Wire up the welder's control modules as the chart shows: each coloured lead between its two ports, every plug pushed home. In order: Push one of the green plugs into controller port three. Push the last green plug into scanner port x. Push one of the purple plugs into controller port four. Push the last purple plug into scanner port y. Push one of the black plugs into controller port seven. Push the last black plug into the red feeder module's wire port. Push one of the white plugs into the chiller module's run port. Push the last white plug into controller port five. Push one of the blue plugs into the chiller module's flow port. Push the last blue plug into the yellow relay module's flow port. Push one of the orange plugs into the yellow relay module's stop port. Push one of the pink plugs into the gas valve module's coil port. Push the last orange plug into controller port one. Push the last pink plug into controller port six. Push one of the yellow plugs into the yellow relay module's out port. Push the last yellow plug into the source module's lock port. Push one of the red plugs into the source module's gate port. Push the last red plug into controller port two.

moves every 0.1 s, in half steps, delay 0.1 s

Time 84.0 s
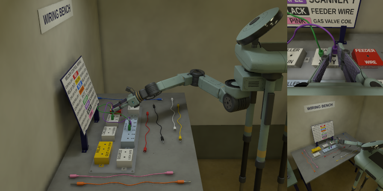C522 R452696691412548505506499600014e579670742

hold
hold
hold
R502502501499500502500
R503506497499500504500
R502508494500500506500
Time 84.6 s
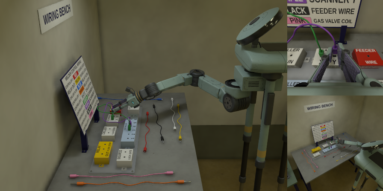C522 R452697691412547505506499600014e579671742

R501510496e500506500
R500510500e500502500
R500510500
R500512500
R500514500
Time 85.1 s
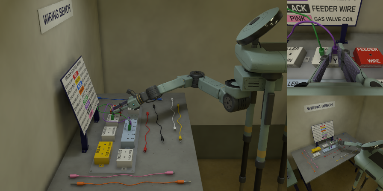C522 R453699690411545506506499600014e579673742

R500516500
R500518500
R500518500
R498522499
R498526499
